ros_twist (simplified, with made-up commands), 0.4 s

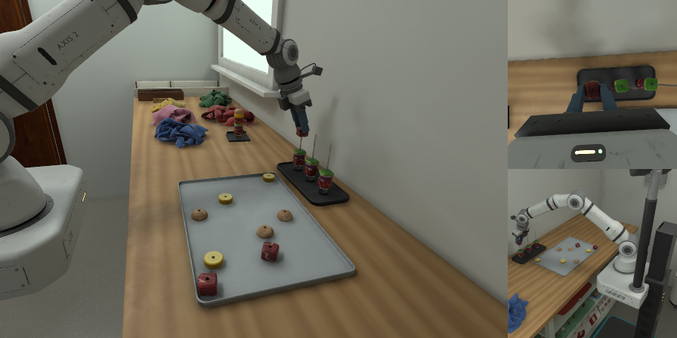R 772 207 154, 38 0 -93, 3 -100 2, 30. Base. Camera 334 -575 412, 31 85 -42, 94 -33 4

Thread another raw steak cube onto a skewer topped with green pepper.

twist: {linear: {x: 0.000, y: -0.001, z: -0.103}, angular: {x: 0.00, y: 0.00, z: 0.00}}
gripper: {position: 0.027}
cmd_vel: {linear: {x: 0.000, y: 0.000}, angular: {z: 0.000}}
